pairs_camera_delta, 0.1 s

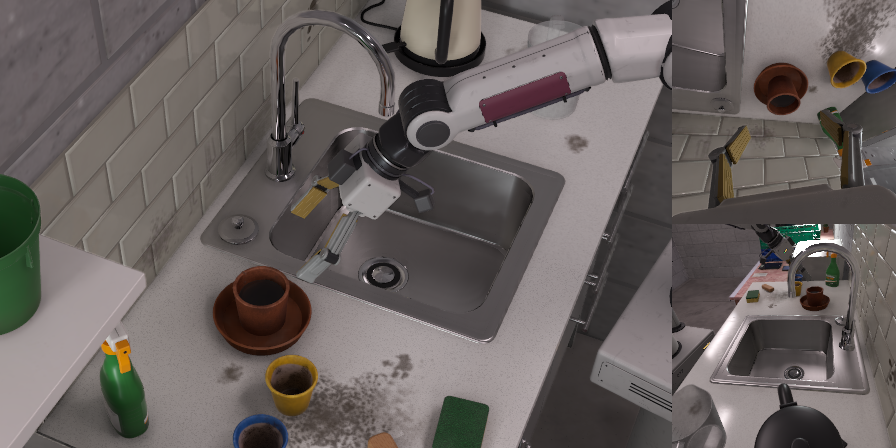R -46 24 1599, -60 60 53, 9 71 -70, 116. Camera 2241, 2 -70 -71

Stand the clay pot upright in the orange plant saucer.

done
